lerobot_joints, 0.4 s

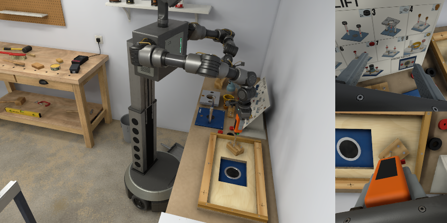R joints 95 0 -123 61 -63 20 124, 620 -87 223, 0 0 -100, -51 86 0, 42. L joints 64 61 -81 132 -53 -54 -51, 512 298 261, 70 -10 -71, -14 -99 0, 80. Torso joints 929. Base. Camera 825 -1256 1064, -41 71 -56, 86 51 2
{"right_j1.pos": 95.3, "right_j2.pos": 0.1, "right_j3.pos": -122.7, "right_j4.pos": 61.2, "right_j5.pos": -63.1, "right_j6.pos": 19.7, "right_j7.pos": 123.5, "right_grip.pos": 38, "left_j1.pos": 64.3, "left_j2.pos": 60.7, "left_j3.pos": -80.9, "left_j4.pos": 131.6, "left_j5.pos": -53.0, "left_j6.pos": -54.0, "left_j7.pos": -50.8, "left_grip.pos": 72, "t1.pos": 928.7, "forward.pos": 0.0, "left.pos": 0.0, "turn_left.pos": 0.0}

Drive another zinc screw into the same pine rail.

{"right_j1.pos": 101.6, "right_j2.pos": 3.6, "right_j3.pos": -120.3, "right_j4.pos": 66.7, "right_j5.pos": -66.8, "right_j6.pos": 21.9, "right_j7.pos": 123.7, "right_grip.pos": 29, "left_j1.pos": 64.1, "left_j2.pos": 60.5, "left_j3.pos": -80.9, "left_j4.pos": 131.5, "left_j5.pos": -52.8, "left_j6.pos": -54.2, "left_j7.pos": -51.0, "left_grip.pos": 72, "t1.pos": 930.4, "forward.pos": 0.2, "left.pos": 0.0, "turn_left.pos": 0.0}
